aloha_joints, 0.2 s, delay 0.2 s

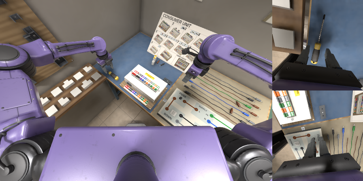R joints 120 77 68 127 -44 -112 -143, 398 -287 185, 0 1 -100, 75 -66 0, 16. L joints 108 34 53 83 -48 -79 -69, 568 209 66, -1 0 -100, 75 -67 -1, 52. Torso joints 774. Base. Head 0 64. Camera 112 0 619, 44 0 -90, -1 -100 0
[1.882, 0.597, 0.925, 1.457, -0.836, -1.372, -1.211, 0.55, 2.096, 1.341, 1.188, 2.216, -0.760, -1.951, -2.496, 0.17, 0.774, 0.000, 0.000, 0.000, -0.005, 1.115]

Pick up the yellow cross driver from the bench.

[1.850, 0.600, 0.936, 1.455, -0.874, -1.348, -1.210, 0.55, 2.107, 1.362, 1.185, 2.196, -0.748, -1.983, -2.516, 0.17, 0.773, 0.000, 0.000, 0.000, -0.005, 1.114]
